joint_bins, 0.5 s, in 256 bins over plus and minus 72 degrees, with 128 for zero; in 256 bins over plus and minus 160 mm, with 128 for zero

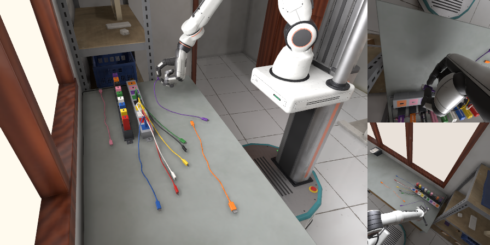R joints 33 25 121 -113 -22 -52, 600 -275 78, 84 -30 -46, -30 45 -84, 1, tips 25 49 155, 26 80 158, 9 64 89, -14 61 80, -31 60 72. Torso joints 566. Base. Camera 825 821 651, -25 -76 -61, -95 31 0

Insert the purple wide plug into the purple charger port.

133 128 138 190 117 66 1 128 128 128 128 128 128 128 128 128 128 128 128 128 128 128 128 128 128 128
